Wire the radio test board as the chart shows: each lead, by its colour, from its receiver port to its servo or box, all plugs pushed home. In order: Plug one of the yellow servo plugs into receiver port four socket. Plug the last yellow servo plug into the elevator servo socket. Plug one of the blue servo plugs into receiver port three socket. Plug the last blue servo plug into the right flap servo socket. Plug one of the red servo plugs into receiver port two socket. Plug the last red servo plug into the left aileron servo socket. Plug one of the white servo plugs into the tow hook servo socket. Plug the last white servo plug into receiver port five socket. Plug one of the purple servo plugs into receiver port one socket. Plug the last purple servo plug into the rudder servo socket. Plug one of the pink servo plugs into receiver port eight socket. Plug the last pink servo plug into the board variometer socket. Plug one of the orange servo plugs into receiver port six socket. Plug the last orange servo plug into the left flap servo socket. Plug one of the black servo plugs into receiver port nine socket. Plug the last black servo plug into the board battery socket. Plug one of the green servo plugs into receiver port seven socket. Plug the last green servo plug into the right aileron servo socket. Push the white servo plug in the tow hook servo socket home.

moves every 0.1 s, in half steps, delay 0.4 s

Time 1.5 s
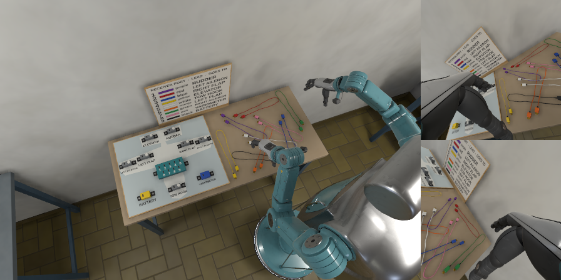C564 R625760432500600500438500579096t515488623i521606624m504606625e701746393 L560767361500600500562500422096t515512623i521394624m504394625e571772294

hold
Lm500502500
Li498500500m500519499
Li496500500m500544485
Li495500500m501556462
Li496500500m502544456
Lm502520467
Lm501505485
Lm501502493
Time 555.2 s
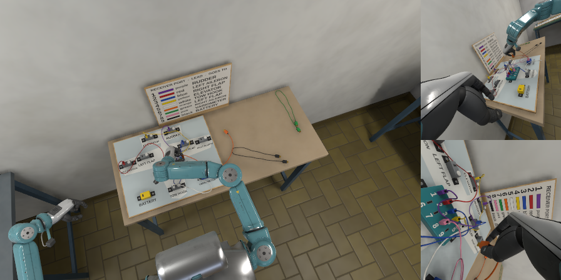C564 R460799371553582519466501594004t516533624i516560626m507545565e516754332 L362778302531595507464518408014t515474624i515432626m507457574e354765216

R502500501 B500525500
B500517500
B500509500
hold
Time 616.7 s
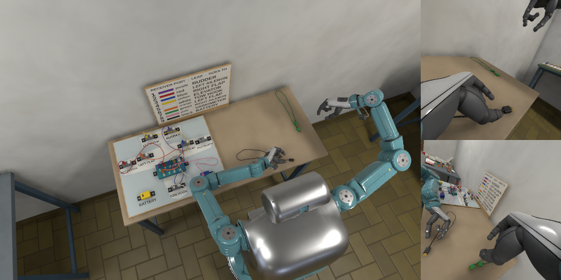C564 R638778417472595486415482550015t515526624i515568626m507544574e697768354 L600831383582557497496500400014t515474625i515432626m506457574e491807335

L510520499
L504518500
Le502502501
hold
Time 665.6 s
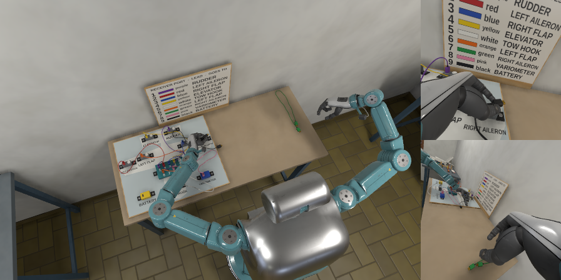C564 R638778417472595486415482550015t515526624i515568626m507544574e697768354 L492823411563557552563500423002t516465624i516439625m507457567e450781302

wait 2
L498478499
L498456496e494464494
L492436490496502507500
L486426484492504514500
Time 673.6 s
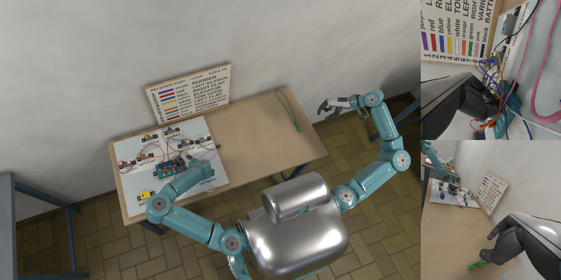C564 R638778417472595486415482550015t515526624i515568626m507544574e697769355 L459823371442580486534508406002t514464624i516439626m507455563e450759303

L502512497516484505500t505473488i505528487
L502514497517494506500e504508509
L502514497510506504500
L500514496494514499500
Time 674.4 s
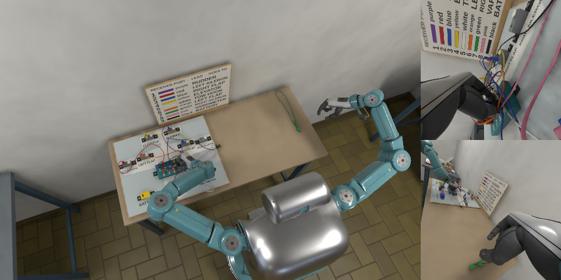C564 R638778416472595486415482550015t515526624i515568626m507544574e697769355 L460824371442581490541519411000t511462623i517438626m507455563e451760304

L499516497511480505500
L499516497505490503500
L498514496495502497500
L496510495489514495500
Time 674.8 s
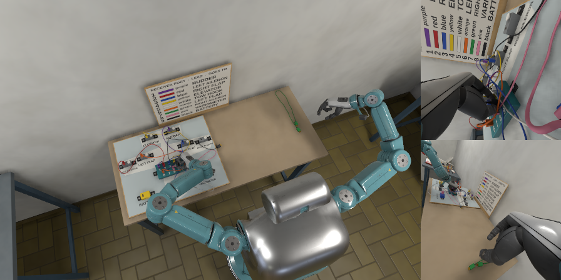C564 R638778416472595486415482550015t515526624i515568626m507544574e697769355 L460824371443581487539512409000t511461623i517438626m507455563e451760304

L496506495490520496500
L496504495492520497500
L498504496493516496500
L498504499
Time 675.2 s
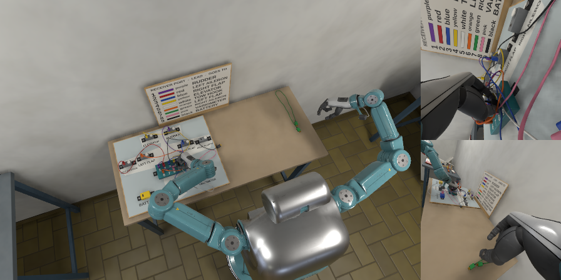C564 R638778416472595486415482550015t515526624i515568626m507544574e697769355 L460824371443581487544516412000t510461623i517438626m507455563e451761305

L498504499498504499500
hold
hold
L499508497499488497500t506472487i505532485e508494517
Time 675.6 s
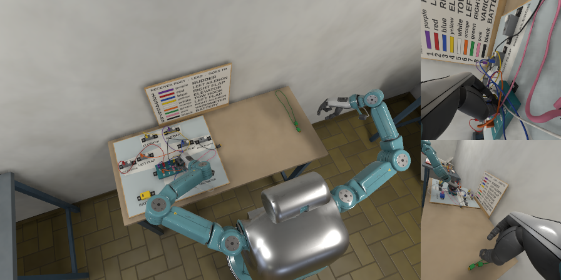C564 R638778416472595486415482550015t515526624i515568626m507544574e697769355 L460824371443581490533511406000t513461623i517438626m507455563e450760301

L500512496500476496500t506470485i505534483
L501514494510474499500t507469485i506535483
L501516494520478505500
L503518492518492509500
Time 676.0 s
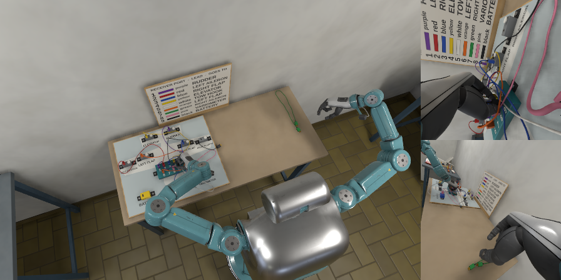C564 R638778416472595486415482550015t515526624i515568626m507544574e697769355 L460824371443581490533511406000t513462623i517438626m507455563e450760302

L504520493508510505500
L501518494494520499500
L497518493481520493500
L494520494482508491500e492508483
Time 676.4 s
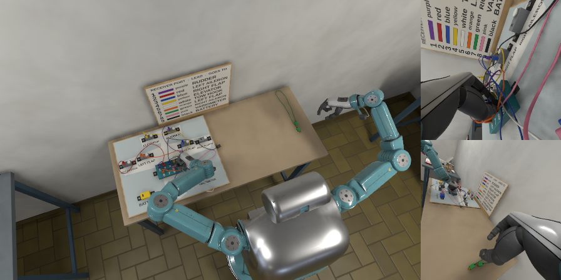C564 R638778416472595486415482550015t515526624i515568626m507544574e697769355 L460824370443582489548522415000t510461623i515438626m507455562e452761306

L496520495488496493500e497516498
L497520493497488498500
L499520494506486501500
L499518494511484505500
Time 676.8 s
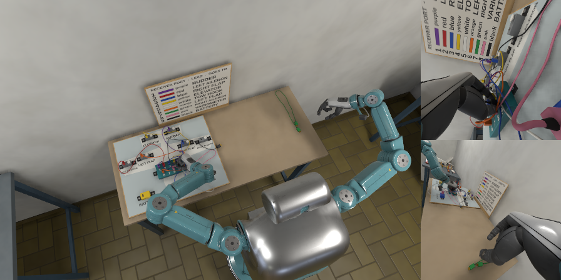C564 R638778416472595486415482550015t515526624i515568626m507544574e697769355 L461825370442581493538520410000t510460623i515437626m507455562e450761303

L500514496510486504500
L500514496500496500500
L499512494492506495500
L499506494487516494500
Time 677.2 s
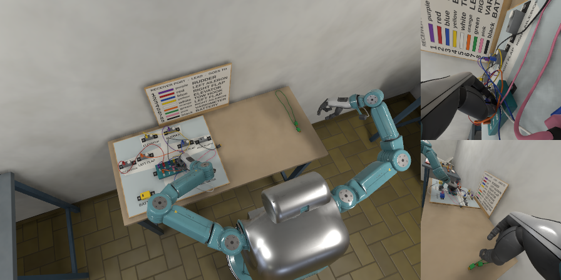C564 R638778417472595486415482550015t515526624i515568626m507544574e697769355 L460826370443582490545521413000t509460623i515437626m507455562e451764305

L496502495489522495500
L498500496490522496500
L498500496492518497500
L498500499496512500500
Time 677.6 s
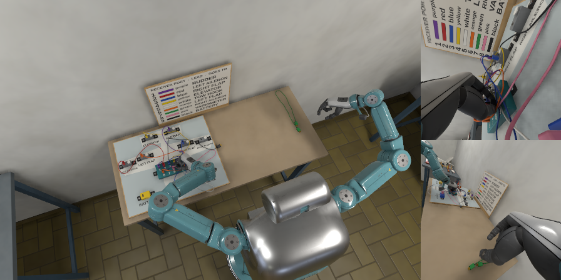C564 R638778416472595486415482550015t515526624i515568626m507544574e697769355 L460826370443582490546521413000t509460623i515437626m507455562e450764304

hold
hold
Lt507472487i507533485
L500502500t506481492i505526490m500500502
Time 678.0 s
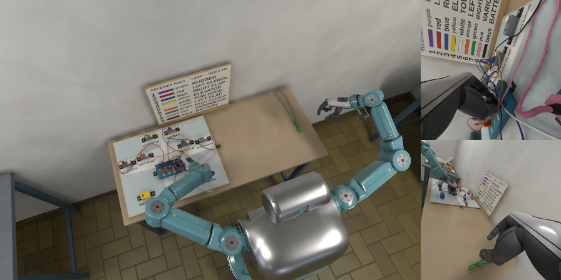C564 R638778417472595486415482550015t515526624i515568626m507544574e697769355 L460825370443582493533515407000t512461623i515437626m507455562e449763299

Lt504498498i502510496m500501506
L500502500498500499500t503510501i500498499m500503508
Lt503512501i500496499m499501509
Lt503512502
Lt502510501i500497500
Lm500500502
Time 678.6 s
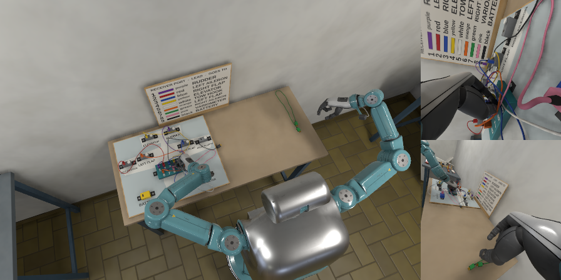C564 R638778417472595486415482550015t515526624i515568626m507544574e697769355 L460825370443582494532515406001t512462623i515437626m507455564e449763299

hold
Lt501501500m500500501
L499500502501500498500
L497500501501500487500t501499500
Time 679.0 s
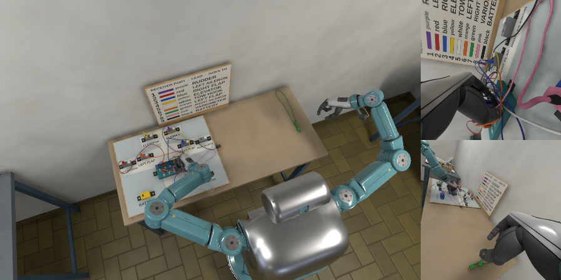C564 R638778416472595486415482550015t515526624i515568626m507544574e697769355 L460825370443582493532514406015t515475625i515433625m506456573e449763299

L496500500503500473500i499500500
L494498499503502469500t500498500e487498452
L493498500504502467500
L493498500504502467500t500498500i500500501
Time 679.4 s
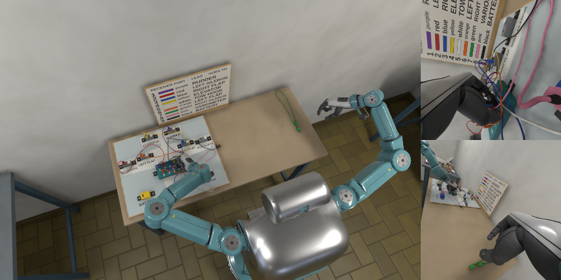C564 R638778417472595486415482550015t515526624i515568626m507544574e697769355 L460825370445583493532514406016t516476624i515433625m506457574e448763297

L494498499504502467500t499499500i500501500
L493490500504502467500t499499500
L492482502504502467500
L492478502504502467500
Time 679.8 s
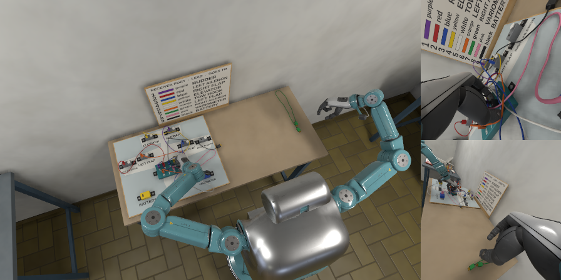C564 R638778417472595486415482550015t515526624i515568626m507544574e697769355 L459825370465594496533508406014t516474624i515433625m506457574e446764287

L492480502505502470500
L494488501504500482500
L497496501501500494500
hold
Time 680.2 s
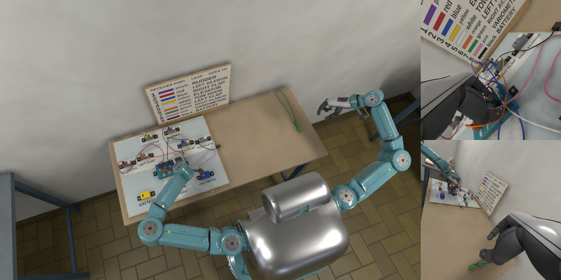C564 R638778417472595486415482550015t515526624i515568626m507544574e697769355 L459823370489599498533502406013t515473624i515434625m506457574e445765280

hold
L500502500t500498500i500502500
L501504498t500495500i500504500
Li500504500
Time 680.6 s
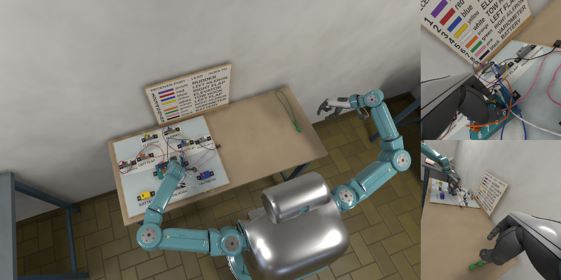C564 R638778417472595486415482550015t515526624i515568626m507544574e697769355 L458821370501600500533500405013t515473624i515434625m506457574e444765277

Lt500496500i500505500
Lt500496500i501505500
Lt500496500i501505500
L500504500t500499500i500501500
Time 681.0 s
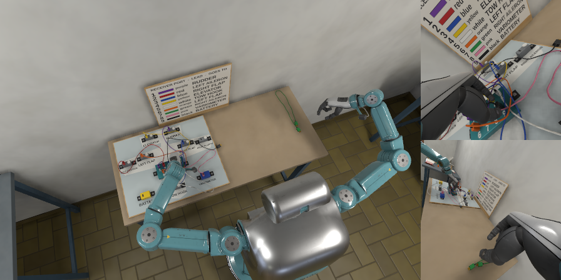C564 R638778417472595486415482550015t515526624i515568626m507544574e697769355 L458821370500600500533500405008t515469624i515436625m506457574e444765277

L500506500t501490497i502510497m500500499
L500506500t502480493i503519492m500500497
L500508500t503475490i505524489
L501510498497500498500t502483493i504519491m500500497
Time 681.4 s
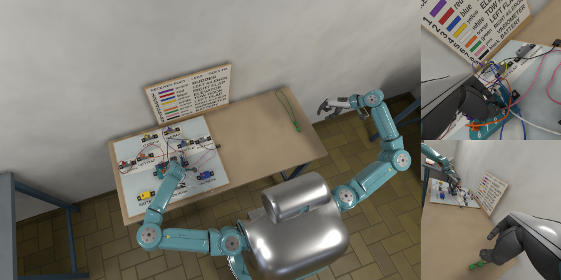C564 R638778417472595486415482550015t515526624i515568626m507544574e697769355 L458821370500600500533500405001t515465624i516441625m506457574e444765277

Lt502484493i504518492m500500497
L500514496500500500500t501486494i503517493m500500497
L501516494503500502500t501487495i502516494m500500497
L502520497497500501500t500489495i496514494m500500497
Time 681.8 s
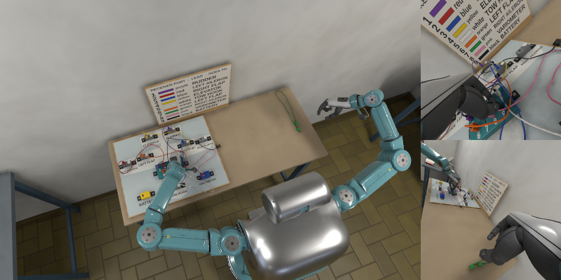C564 R638778416472595486415482550015t515526624i515568626m507544574e697768355 L458822371501600500533500405000t516459623i516444624m506456571e444765278

L497522498490498496500t502490497i501513495m500500497
L496522495492498497500t503492497i502511496m500500497
L497522493497500501500t502492498i501509497m500500497
L497518493t502493498i501508498
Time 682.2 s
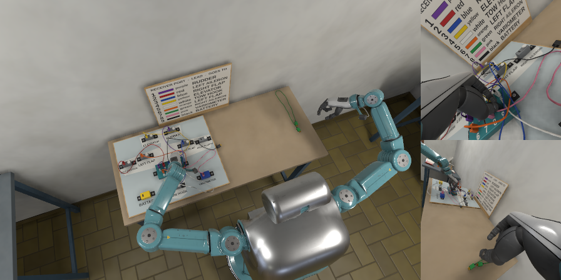C564 R638778416472595486415482550015t515526624i515568626m507544574e697769354 L459822371500600502532502405000t514460623i516445625m506456568e444766277

L497514493t502494498i501507498m500499498
L496510495t502495499i501506498
L496506495t502496499i501504498
Lt501498500i500503499m500500501
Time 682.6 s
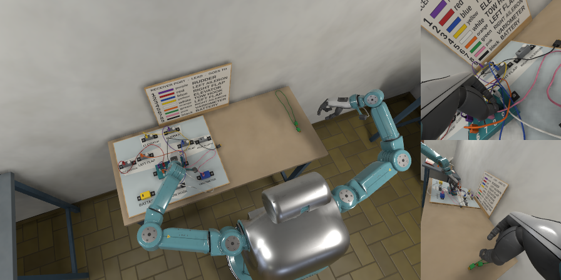C564 R638778416472595486415482550015t515526624i515568626m507544574e697769355 L459822371500600502532502405000t514461623i516446624m506456565e444766278

Lt501499500i500502500m500501502
Lt501500500i500502500m500501503
L497506498i500501500m500501504
Lt501500500m500500504
L496510495494500499500m500500504
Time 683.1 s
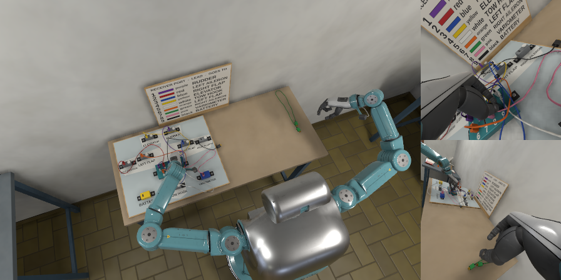C564 R638778417472595486415482550015t515526624i515568626m507544574e697769355 L459821371500600501532501405000t514461624i517445625m506456564e444766278

L496516491m500500503
L496522488500498500500m500500503
L497526486505498503500i499500500
L496532491497498501500t500501500e499500497
L494534494488498497500m500500501
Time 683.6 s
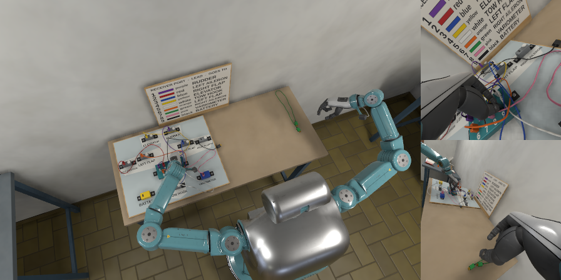C564 R638778417472595486415482550015t515526624i515568626m507544574e697768355 L459821371501600499532499405000t515462624i517445625m506456569e444765278

L494536491492498497500
L497534486502500501500
L498534485500500500500
L496532491492498497500
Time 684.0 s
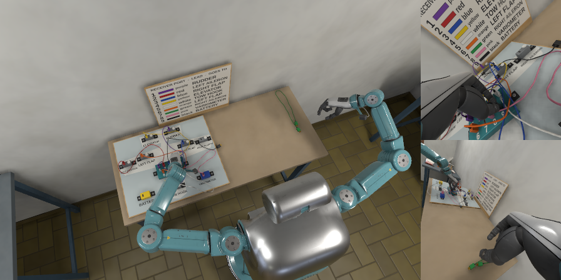C564 R638778416472595486415482550015t515526624i515568626m507544574e697768354 L459822371500600503532503405000t515462624i516445625m506456571e444766277

L496526495488498497500t500499500
L498520496
L498512496
L496506495
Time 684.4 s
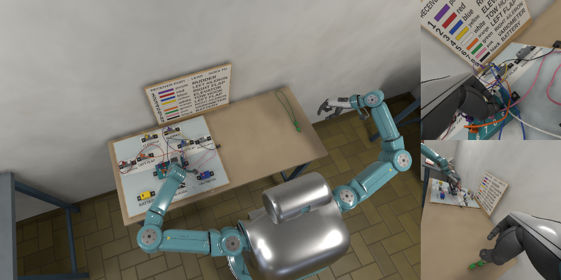C564 R638778416472595486415482550015t515526624i515568626m507544574e697768354 L459822371500600505532505405000t515462624i516445625m506456572e444766276

hold
L497506498
hold
Lt500500501
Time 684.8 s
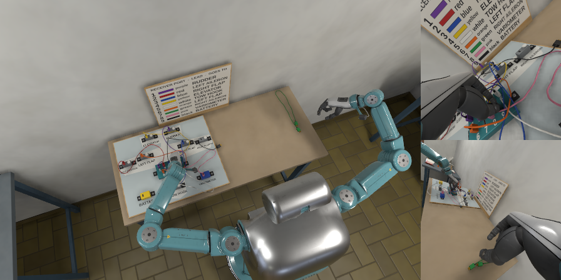C564 R638778416472595486415482550015t515526624i515568626m507544574e697768354 L459822371500600501532501405000t515462624i516445625m506456572e444765278

hold
L498502496t500503500i500497500m500500501
L497500498t500508500i499491500
L497496498t500512500i499488500m500500502
L498490499i499489500
L500480500
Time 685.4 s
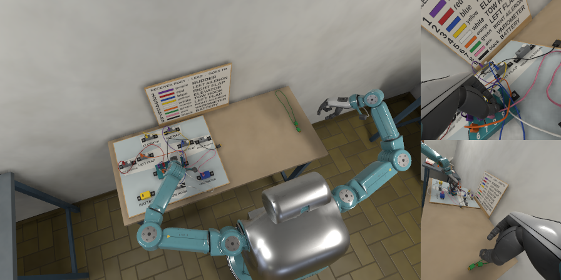C564 R638778417472595486415482550015t515526624i515568626m507544574e697768354 L459821371501600500533500405000t515462624i516444625m506456572e444765278

L502468501
L503450502
L510434506501500498500
Re502500501 L524432515506498487500e503476507
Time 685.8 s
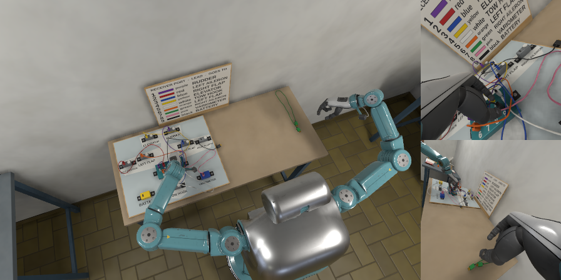C564 R638778417472595486415482550015t515526624i515568626m507544574e697768354 L458819370500600500533500406014t515473624i515433625m506456574e444764277

L535440524511496474500
L541462528515494469500
L543484529515494469500
L546502529516494467500
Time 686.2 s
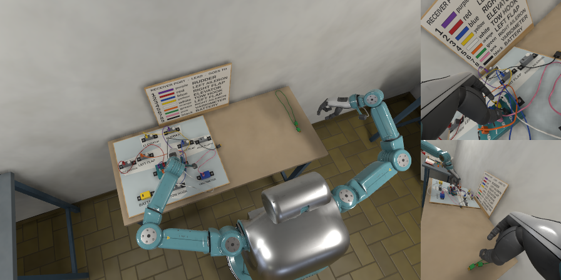C564 R638778416472595486415482550015t515526624i515568626m507544574e697768354 L461807372504600502533501406015t515474624i515432625m506456574e445761278

L546512529516494467500
L546520529516494467500
L548526530516494467500
L548534530516494467500
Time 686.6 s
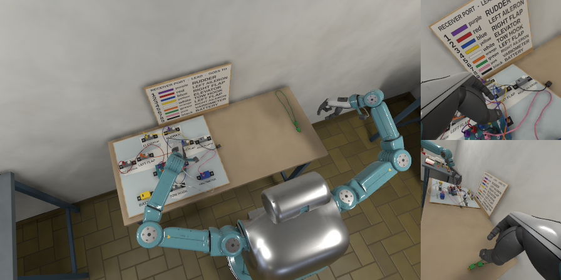C564 R638778417472595486415482550015t515526624i515568626m507544574e697768354 L471802378527595513538502407015t515474624i515432625m506456574e445761280

L548540532516494467500
L548546532516494467500e502520527
L548552530516494467500
L549560528516494467500
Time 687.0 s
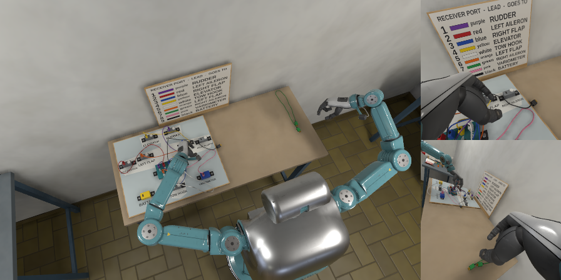C564 R638778417472595486415482550015t515526624i515568626m507544574e697768354 L483806385548584525542502409015t515474624i515432625m506456574e445764282

L547566527514494471500
L538564522509496478500
L525554516507496485500
L512530507
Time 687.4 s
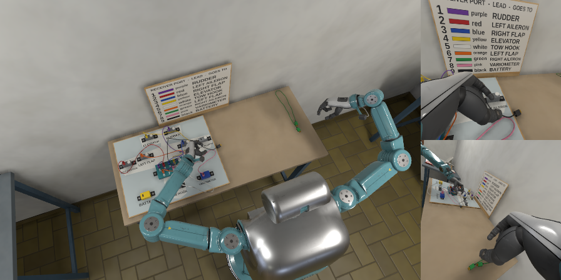C564 R638778417472595486415482550015t515526624i515568626m507544574e697768354 L494817392565567535547501411015t515474624i515432625m506456574e445771288

L503510502
hold
hold
hold
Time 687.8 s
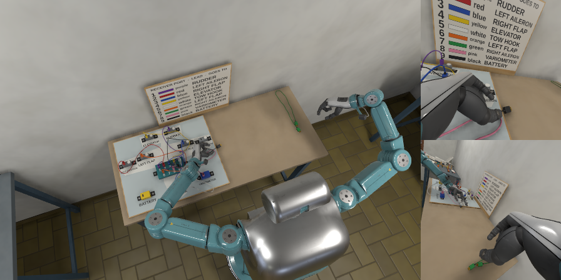C564 R638778417472595486415482550015t515526624i515568626m507544574e697768354 L500827396572557540549500413015t515474624i515432625m506456574e447784292

L515502507502496515500
L528506512505490529500
L533506516508488533500
L528506515509488534500
L525508513508488533500e516520538
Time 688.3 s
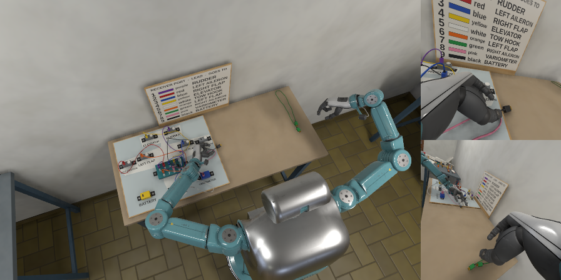C564 R638778417472595486415482550015t515526624i515568626m507544574e697768354 L500828396571558540549501413015t515474624i515432625m506456574e447785292

L524512510508490529500
L520518510506494518500
L515522507
L508522505
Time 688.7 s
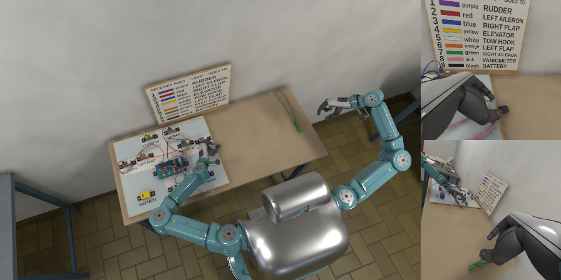C564 R638778417472595486415482550015t515526624i515568626m507544574e697768354 L506830399551570549554519418015t515474624i515432625m506456574e451791299

L507520504
hold
L500512500
Lt497504501
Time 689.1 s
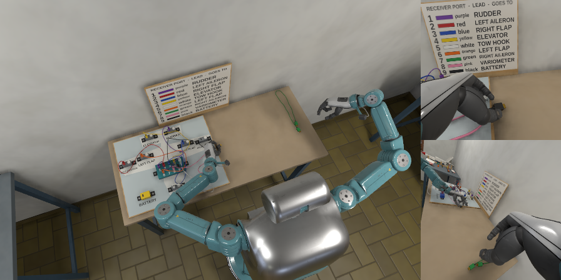C564 R638778417472595486415482550015t515526624i515568626m507544574e697768355 L510833401541574554555527421015t515474624i515432625m506456574e454795303

hold
Lt496505501
Lt495506501
Lt496501501i500501501
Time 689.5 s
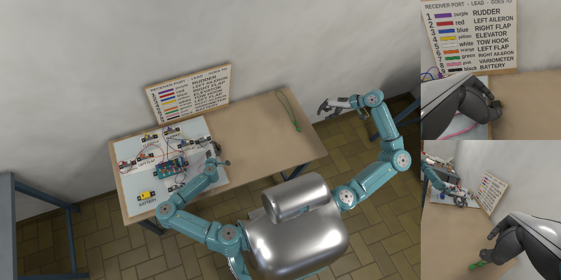C564 R638778416472595486415482550015t515526624i515568626m507544574e697768354 L510834401542573554555527421012t518471624i515432625m506456574e454796303

Lt497498500i500504500
L500508500t498497500
Lt497497500i500506500
Lt497498500i500505500
L499506502t497498500i500505500
Lt497497501i500501500
Lt498498499i501505498
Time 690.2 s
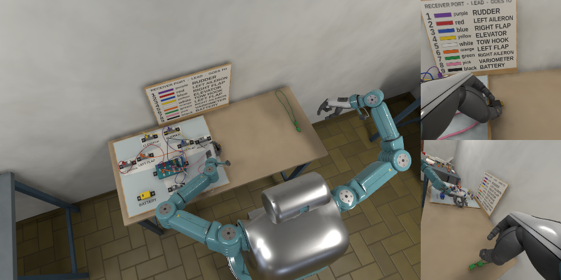C564 R638778416472595486415482550015t515526624i515568626m507544574e697768354 L511834401542573553554527421007t518468624i515436625m506456574e454796304

Lt498493498i501510497m500500497
Lt499490496i503514495
L497500501t499489496i502512496m500500497
L497494501i502512496m500500497
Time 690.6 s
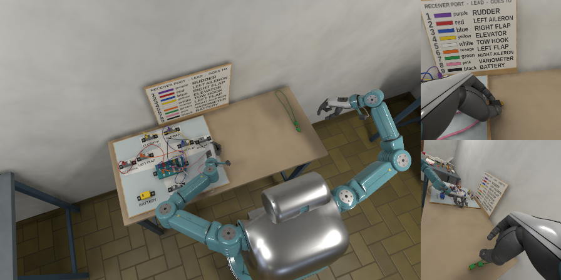C564 R638778416472595486415482550015t515526624i515568626m507544574e697768354 L511834401542573554554527421004t518466625i515438626m506456574e454796304

L498486499t499491497i501510497m500500497
L500480500t499495499i501506499m500500497
L500474500t499496499i501505499m500500497
L500468500m500500497
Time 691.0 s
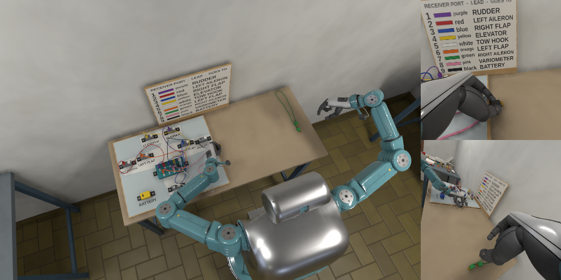C564 R638778417472595486415482550015t515526624i515568626m507544574e697768355 L510834402542574553555527421003t517466624i516440625m506456571e454796304

L500478500m500500497
hold
hold
hold
